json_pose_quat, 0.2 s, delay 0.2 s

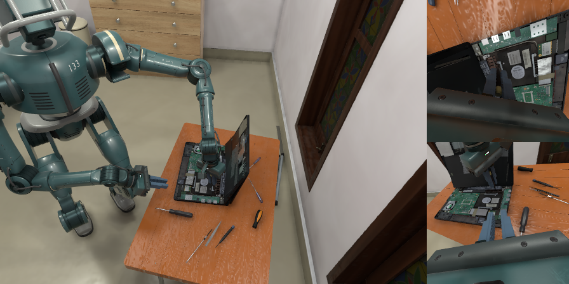R 399 191 131, 34 81 -47, 92 -40 -2, 14. L 469 380 77, 8 8 -99, -95 -28 -10, 9. Base. Camera 1032 -117 1069, -53 46 -71, 61 79 5
{"right": {"position": [0.399, 0.191, 0.131], "rotation": [0.287, -0.719, -0.468, -0.426], "gripper": 0.014}, "left": {"position": [0.469, 0.380, 0.077], "rotation": [0.057, -0.800, 0.597, -0.005], "gripper": 0.009}, "base": [0.000, 0.000, 0.000]}

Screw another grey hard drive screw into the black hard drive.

{"left": {"position": [0.470, 0.379, 0.073], "rotation": [0.056, -0.697, 0.715, 0.002], "gripper": 0.000}}
